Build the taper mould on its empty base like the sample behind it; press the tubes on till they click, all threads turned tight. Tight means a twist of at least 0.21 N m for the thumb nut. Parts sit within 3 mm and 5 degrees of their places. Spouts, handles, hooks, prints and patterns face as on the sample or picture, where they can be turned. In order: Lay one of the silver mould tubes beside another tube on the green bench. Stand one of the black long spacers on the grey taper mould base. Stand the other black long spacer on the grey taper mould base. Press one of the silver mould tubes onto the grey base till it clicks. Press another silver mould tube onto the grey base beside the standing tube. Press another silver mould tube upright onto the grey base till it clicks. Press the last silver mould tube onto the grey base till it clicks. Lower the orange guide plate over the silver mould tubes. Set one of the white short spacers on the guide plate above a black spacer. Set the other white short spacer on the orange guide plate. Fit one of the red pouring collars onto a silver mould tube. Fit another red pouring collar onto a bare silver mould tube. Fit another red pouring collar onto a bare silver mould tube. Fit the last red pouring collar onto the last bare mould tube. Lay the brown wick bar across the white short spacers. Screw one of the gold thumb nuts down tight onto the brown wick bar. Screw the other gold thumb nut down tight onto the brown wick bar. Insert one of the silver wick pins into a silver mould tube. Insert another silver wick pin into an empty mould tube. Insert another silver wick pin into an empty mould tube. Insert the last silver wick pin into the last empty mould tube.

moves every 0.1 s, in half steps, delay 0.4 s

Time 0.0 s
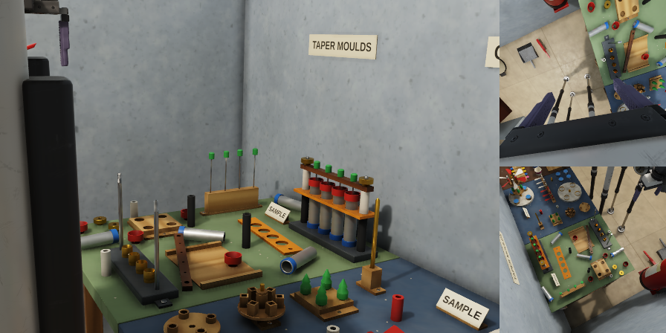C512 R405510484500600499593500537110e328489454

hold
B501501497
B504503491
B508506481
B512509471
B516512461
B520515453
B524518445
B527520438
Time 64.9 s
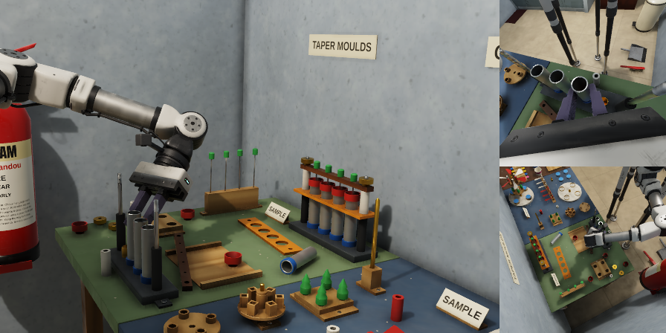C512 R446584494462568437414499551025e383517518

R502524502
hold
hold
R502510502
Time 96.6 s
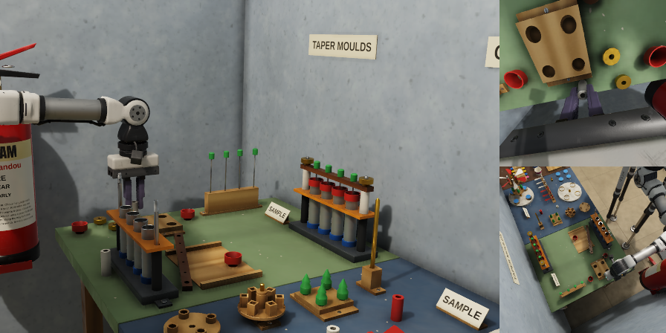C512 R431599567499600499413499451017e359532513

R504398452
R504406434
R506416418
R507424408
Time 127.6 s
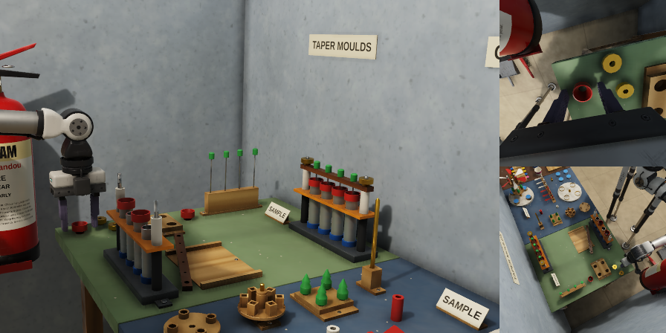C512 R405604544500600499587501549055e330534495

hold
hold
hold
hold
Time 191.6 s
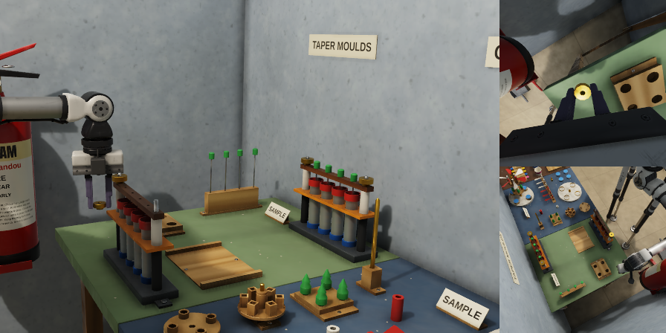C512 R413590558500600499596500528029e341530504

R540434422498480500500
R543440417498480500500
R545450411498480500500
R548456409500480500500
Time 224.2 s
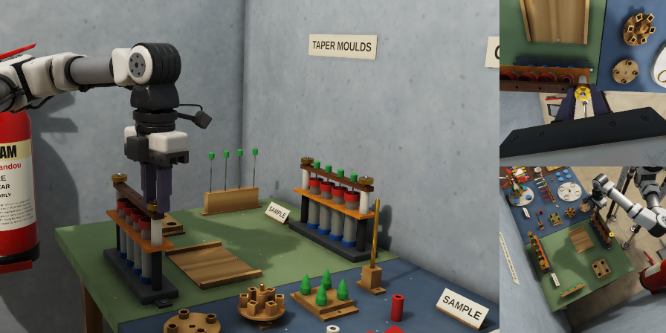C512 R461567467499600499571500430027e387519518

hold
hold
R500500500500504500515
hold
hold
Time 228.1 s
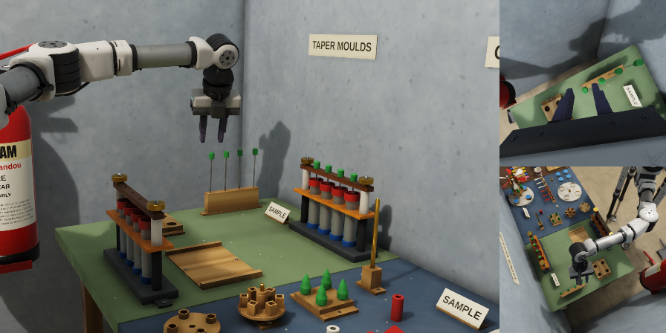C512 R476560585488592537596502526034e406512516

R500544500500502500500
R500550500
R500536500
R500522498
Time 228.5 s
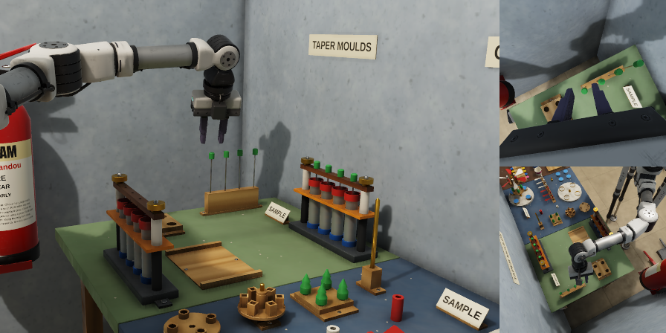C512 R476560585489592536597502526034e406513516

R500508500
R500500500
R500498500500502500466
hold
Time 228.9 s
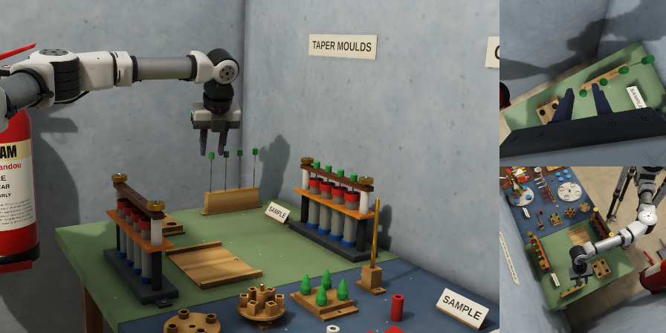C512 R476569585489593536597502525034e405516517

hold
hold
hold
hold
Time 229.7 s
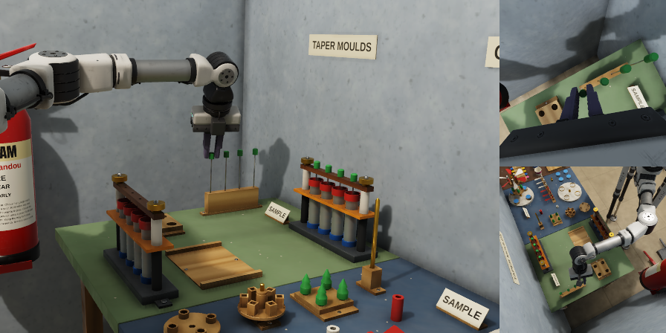C512 R476569585489593536597502524013e405516517

R500474500
R500442500
R500410498
R497400494
R488402470e485458492
R475416444e452458494
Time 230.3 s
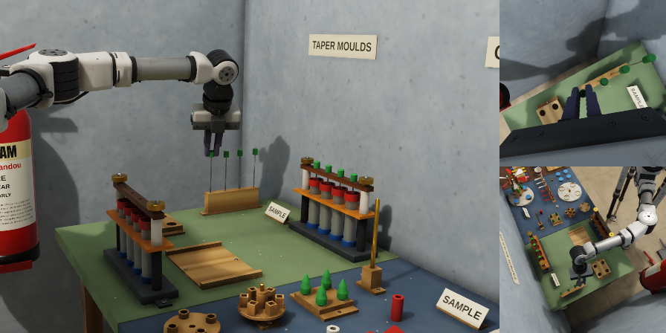C512 R476564585489592536597502524012e405514516

R463432421
R457444410
R455456404
R454462402498498500500
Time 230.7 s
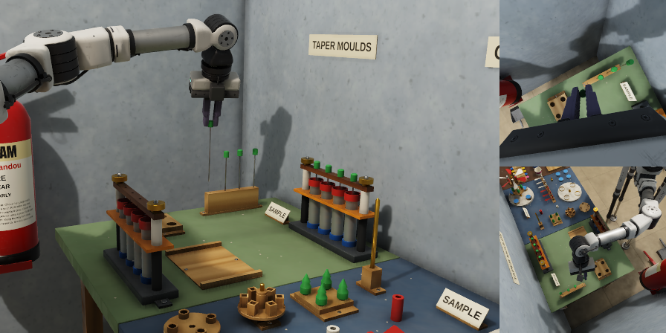C512 R474545579489592537597501524012e402505515

R454466400
R454468398
R452472395498500500500
R452476395
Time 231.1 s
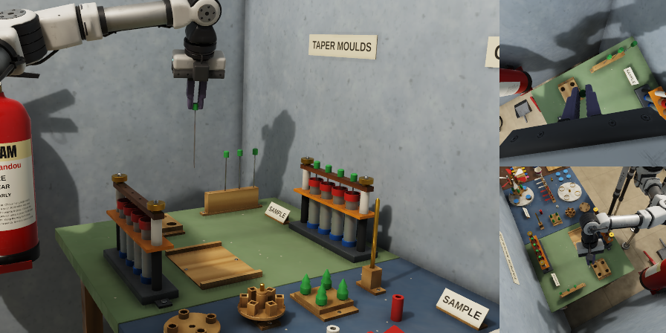C512 R465535560490592537597501525012e387497512

R452480395
R452482395e450488480
R450488395
R452492397
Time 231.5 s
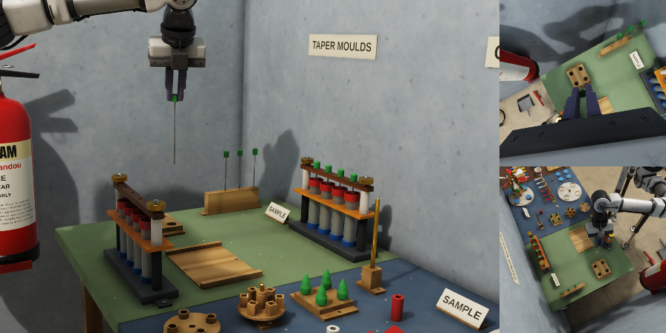C512 R456529540490593536597500525012e374491508

R455500404
R462508415
R470520436
R479528457
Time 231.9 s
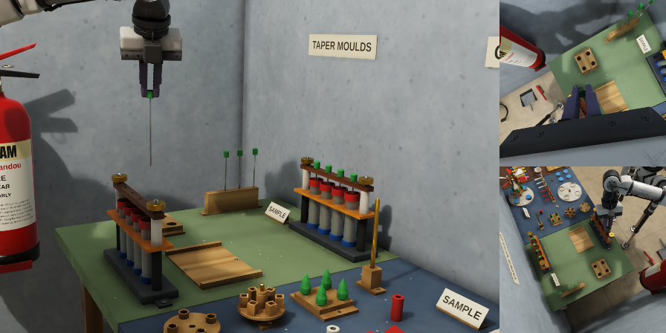C512 R447525519490593536597500525012e364488504

R491522479
R497510492498500498500
hold
R500500500
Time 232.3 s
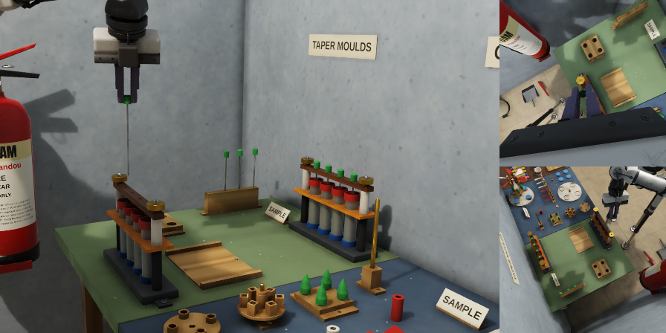C512 R441528505490593536597501525012e359488501

hold
hold
R500502500
R502508500
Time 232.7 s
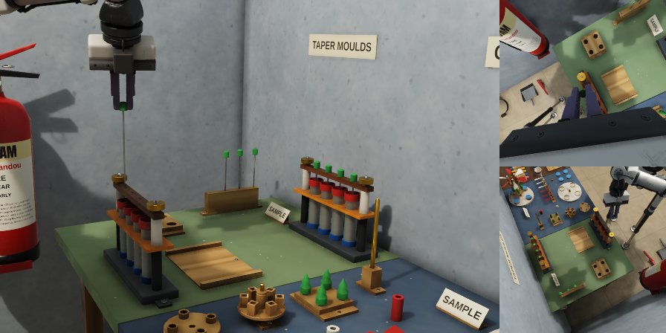C512 R440530504491593535597500525012e358489502

R502512500
R502512500
R500512500
R500512500
R500512500
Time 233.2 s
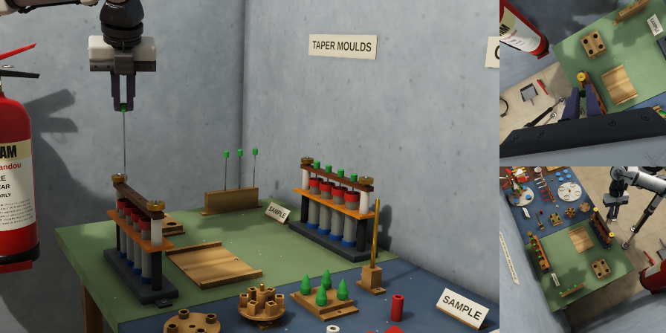C512 R441531504491593535597500525012e359489502

R500510500
hold
hold
hold
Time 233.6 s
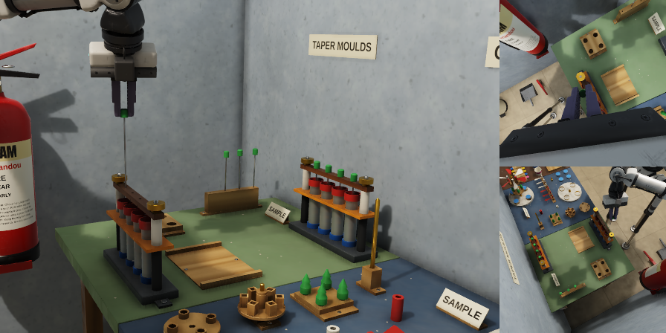C512 R441533504491593535597500525012e358490502

R500522500
R500548500
R500568500
R500574500
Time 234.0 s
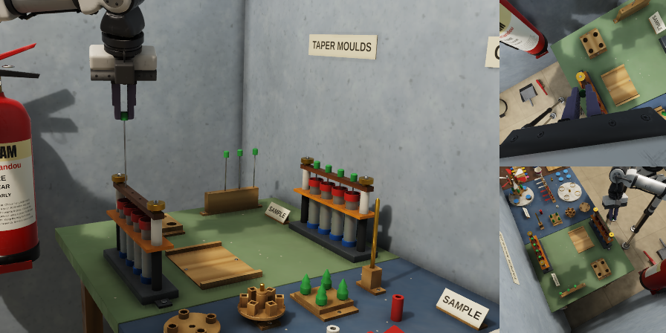C512 R441534504491593535597500525012e358490502

R500576500
R500576500500500500500
R500574500
R500568500
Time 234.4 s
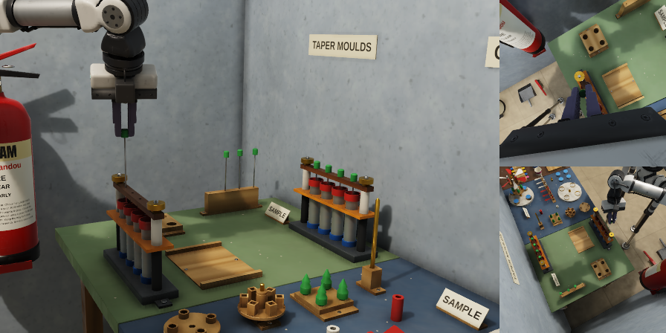C512 R440546504491593535597500525012e358495505

R500554500
R500540500
R500520500
hold
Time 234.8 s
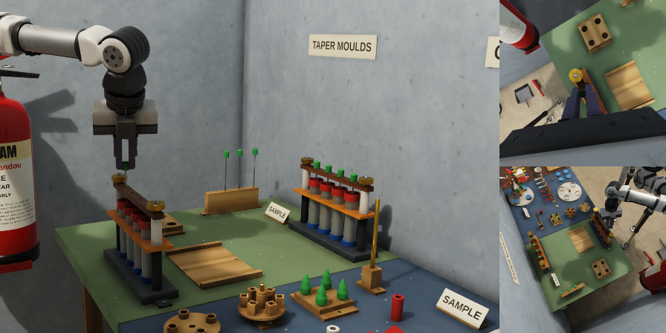C512 R440561504491593535597500525012e359500507

R500502500
hold
R500500500500500500516
hold
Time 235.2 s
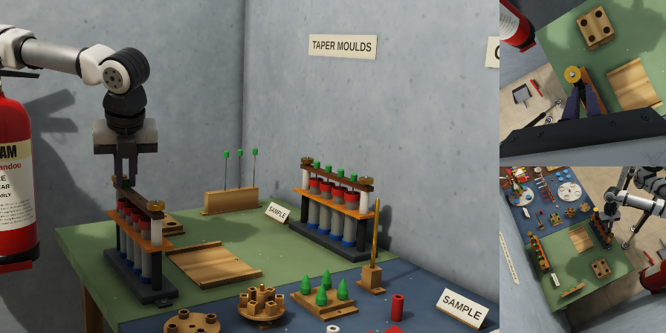C512 R440566504491593535597500525012e360502508

hold
hold
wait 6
R500496500500500500506
R502476502
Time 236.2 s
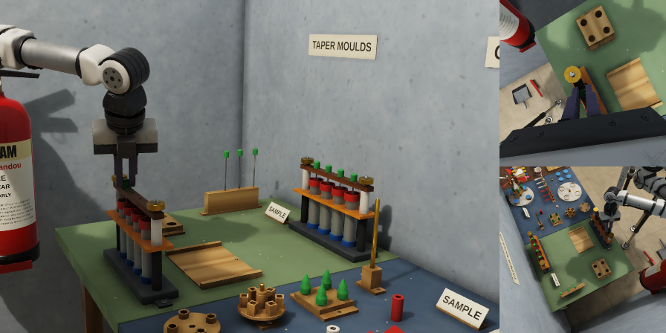C512 R440566504491593535597500525027e360502508

R507452511
R520440535
R533440560
R543452580500500502500
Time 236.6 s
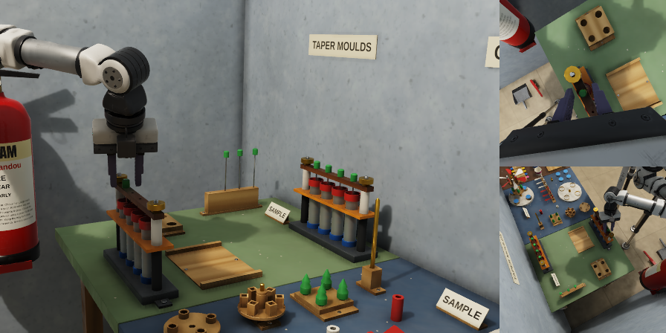C512 R440565504491593535597500525034e359501508

R547464590
R549476595
R550482597e546510518
R550490597
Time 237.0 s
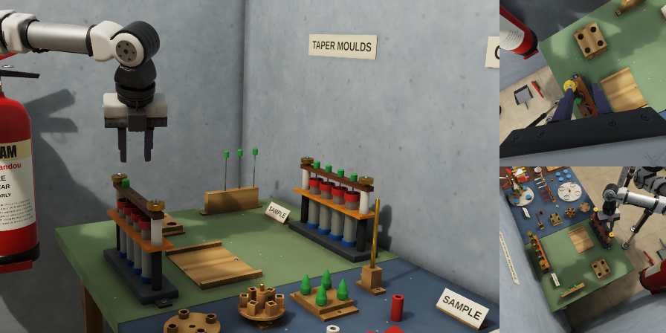C512 R446553514490593535597501525034e363498508

R550494597
R550496597
R552498597
R552504599502500500500
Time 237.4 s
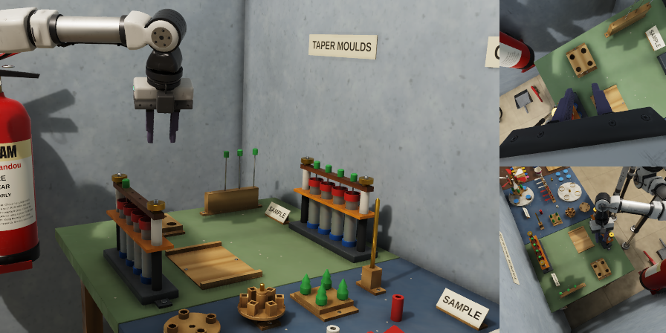C512 R456549534490593535597501525034e372499511

R552508599
R552510597
R552512597
R550518597
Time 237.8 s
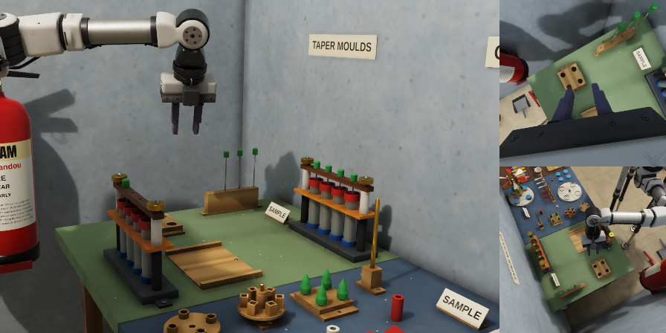C512 R466549554489593535597502525034e385501514

R549524593
R546528584502500500500
R540532571
R528536552
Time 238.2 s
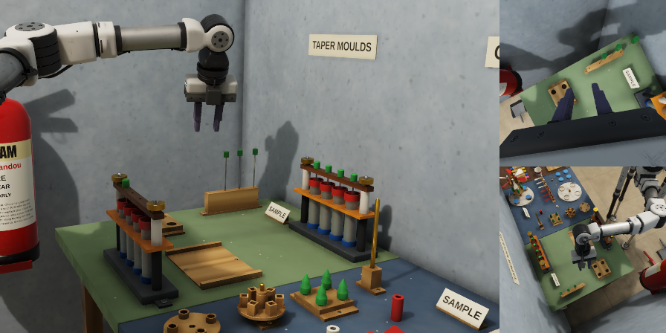C512 R476551574489593535597502525034e401505515

R518538534
R508526517
hold
hold
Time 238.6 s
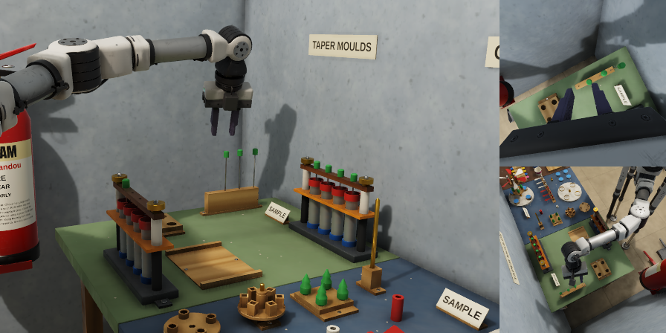C512 R484557588489593535597502525034e419512512

hold
hold
R502522500
R502542500
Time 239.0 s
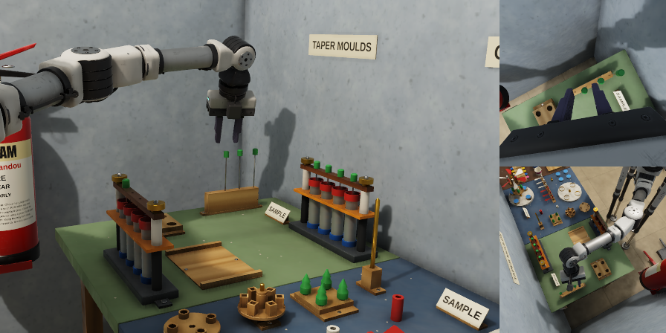C512 R485560590489593536597502525034e422514512

R500548500
R500538500
R500520500
R500508500
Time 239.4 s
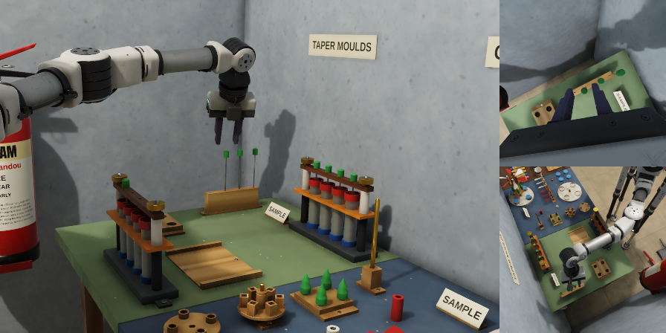C512 R485564590489593536597502525034e421516513

hold
R500500500500500502466
hold
hold
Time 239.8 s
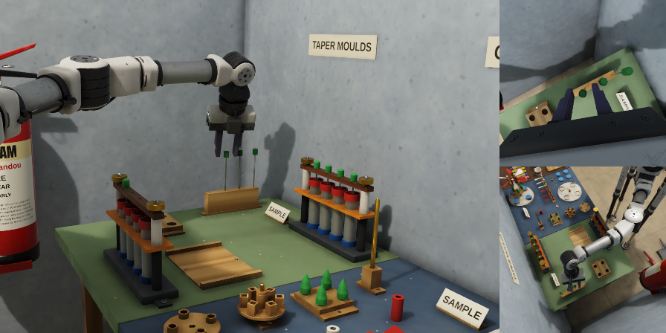C512 R485569590489592536597502525034e421518513

hold
hold
hold
hold
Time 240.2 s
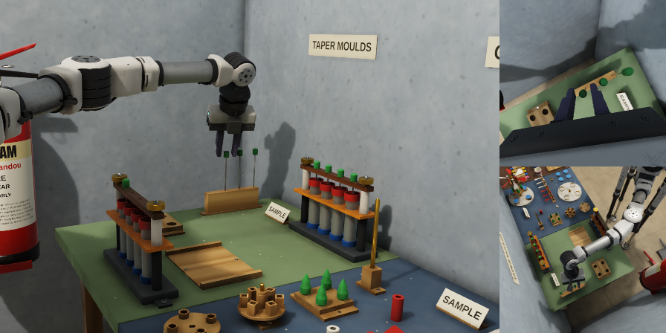C512 R485569591488592536597503525014e421518513

hold
R500474500
R500444500
R500414500
R500402498
R494398487
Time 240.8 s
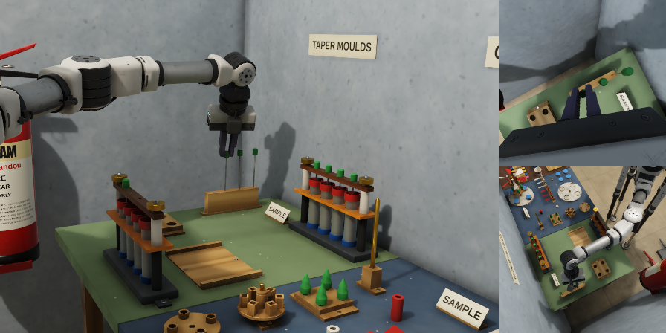C512 R485568591488592536597503525012e421518513

R488406470
R475424444
R465446421
R459462406e394464513
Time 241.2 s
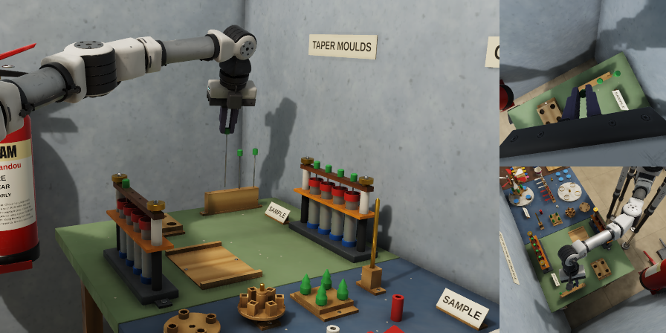C512 R485549590488592536597502525012e424509510

R458468402e406470507
R458470400498500500500e415472500
R456474400
R456476398
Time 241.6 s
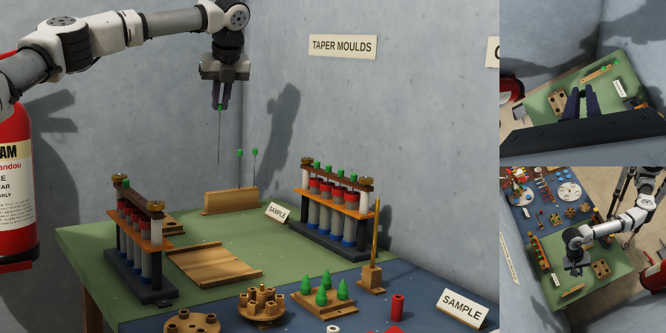C512 R479537575488592537597502525012e408499512

R456478398
R458480398
R458482400
R458482398
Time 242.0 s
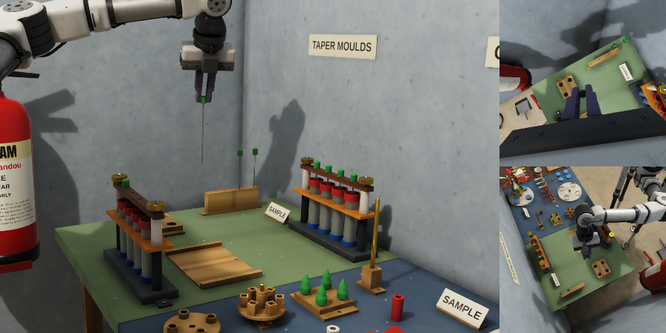C512 R470531555489592537597502525012e391493511

R456484398500500498500
R456488398
R456490398
R458494398
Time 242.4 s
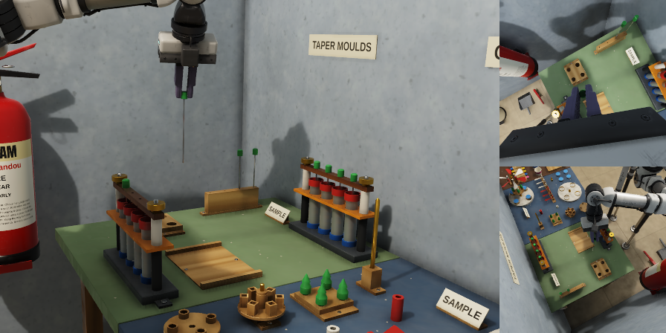C512 R462527535489592536597502525012e380488507

R458498400
R461506407
R466514417
R475524440
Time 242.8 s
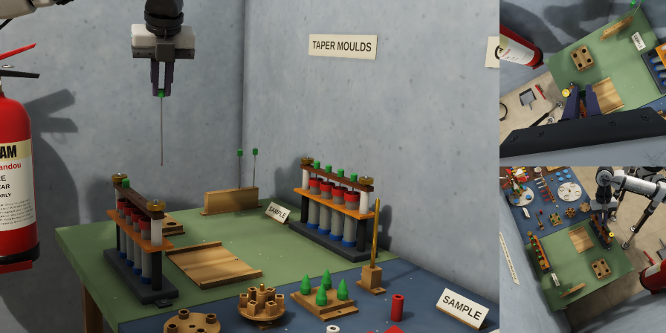C512 R453524514490592537597501525012e371484503

R485530462
R494522481
R499510494
R500502498
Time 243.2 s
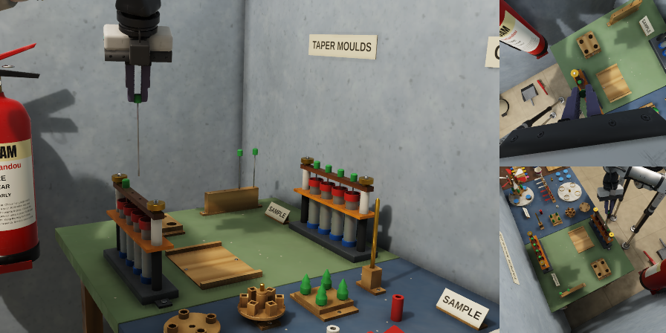C512 R446526497490592537597501525012e366483501

hold
hold
R500502500
R500506500
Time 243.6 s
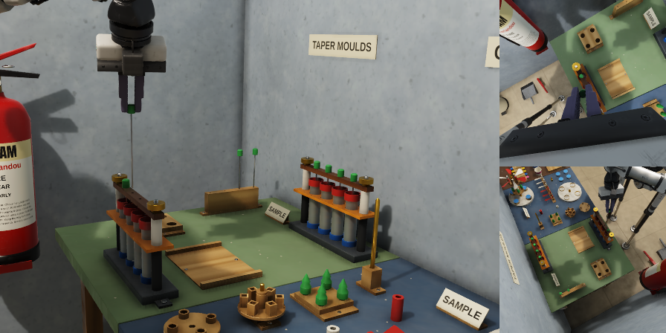C512 R446529495490593536597501525012e366483501

R502510500
R502512500
R500514500
R500512500
R500512500
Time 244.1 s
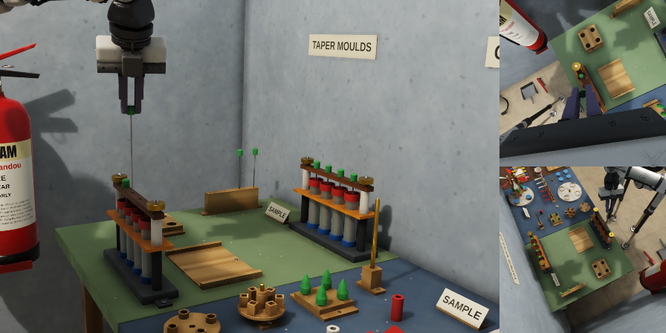C512 R446531495490593536597501525012e366484501

R500510500
hold
R500502500
hold
